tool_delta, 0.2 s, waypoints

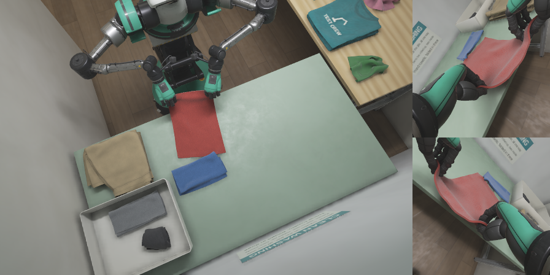R -196 1123 534, 1 100 -1, 52 -2 -85, 0, tips 17 47 121, 19 59 126, 4 57 124, -13 52 122, -27 54 109. L -9 1120 564, -1 100 -2, 19 3 98, 0, tips 16 -42 125, 21 -53 126, 2 -49 125, -13 -47 122, -28 -49 109. Base. Camera 1206, -2 96 29, 100 2 0

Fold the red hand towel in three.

R495516478501500500500t502522488i500479491m500494497r500500500l500500500 L493483479499499500500t505462480i498523490m503509495l500500500 B500500500
